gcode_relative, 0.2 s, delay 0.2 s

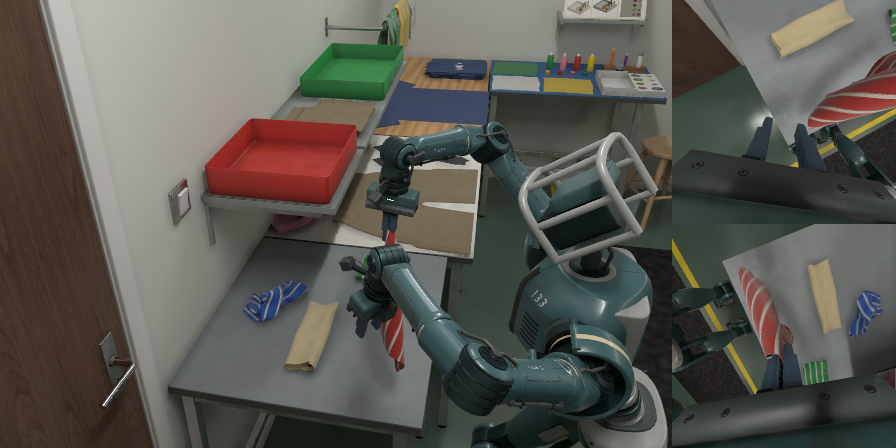R 456 -79 341, 8 3 -100, 99 -10 7, 2. L 458 142 251, 22 -20 -96, -63 -77 2, 32. Base. Camera 261 1128 1095, 22 -83 -51, -97 -24 -3

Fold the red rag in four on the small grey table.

T1 G91 G1 X-0.1 Y-0.9 Z6.7 A-1.7 B-0.6 C-0.1 S0.2
T2 G91 G1 X-1.5 Y7.2 Z-12.0 A-4.1 B-3.7 C-5.8 S35.8
